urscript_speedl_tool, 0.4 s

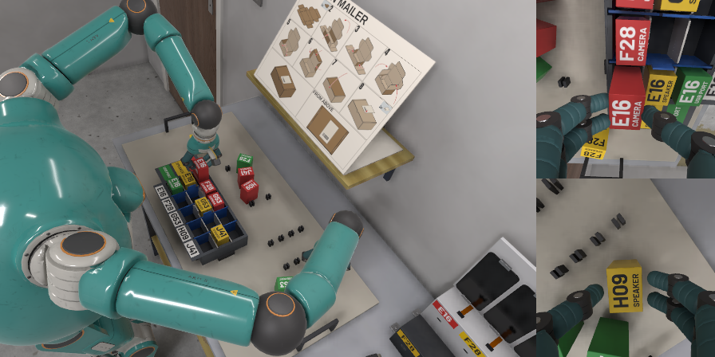R 234 914 497, 1 99 14, 100 0 -8, 42, tips 0 -30 145, 12 29 147, -12 29 146. L -117 865 787, -12 97 20, -86 0 -52, 28, tips 0 23 145, 12 -22 146, -12 -22 147. Base. Camera 990, 7 76 65, 100 -10 0

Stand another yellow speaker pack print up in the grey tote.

speedl(in_tool([-0.002, 0.000, 0.010, 0.00, 0.00, 0.00]), a=5) # right
rq_move(195) # right
set_thumb([0.000, 0.010, 0.000]) # right
set_index([0.000, -0.013, 0.000]) # right
set_middle([0.000, -0.010, 0.000]) # right
speedl(in_tool([0.017, 0.000, 0.069, 0.00, 0.00, 0.00]), a=5) # left
rq_move(230) # left
set_thumb([0.000, 0.015, 0.004]) # left
set_index([0.000, -0.010, 0.003]) # left
set_middle([0.000, -0.011, 0.004]) # left
set_base([0.000, 0.000, 0.000])
